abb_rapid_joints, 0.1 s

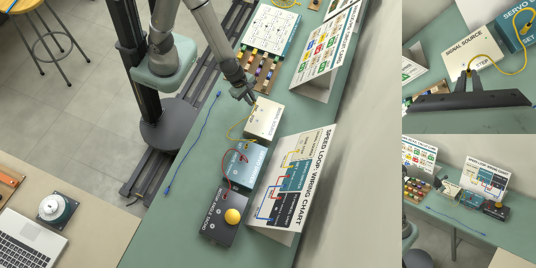R joints 2 11 -11 131 61 12 -46, 512 -73 125, 54 3 -84, -35 -90 -26, 13. Torso joints 480. Camera 601 -794 1198, -19 41 -90, 91 42 0
MoveAbsJ [2.5,11.4,-11.2,131.1,61.3,12.5,-45.6], vmax, fine, tool0;
g_MoveTo 12.5;
Set_torso [479.8];

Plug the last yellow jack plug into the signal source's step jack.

MoveAbsJ [11.4,12.4,-2.4,131.9,87.3,9.5,-78.1], vmax, fine, tool0;
g_MoveTo 0.0;
